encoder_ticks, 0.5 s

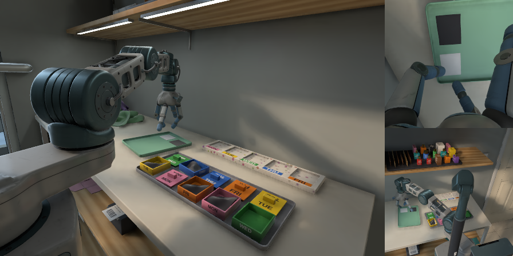R joints -17 -16 66 32 -1 82 -90, 673 345 845, 0 0 -100, -56 83 0, 27, tips 0 -23 158, 124 0 138, 0 23 157, -125 0 137. Torso joints 526. Base. Camera 94 -367 1102, 69 66 -28, 70 -71 5
1858,1862,2803,2407,2035,2983,1027,27,0,-23,158,124,0,138,0,23,157,-125,0,137,526,0,0,2048

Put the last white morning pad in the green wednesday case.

1907,1801,2791,2486,2036,2915,1037,55,0,-37,158,124,0,138,0,37,157,-124,0,138,526,0,0,2048
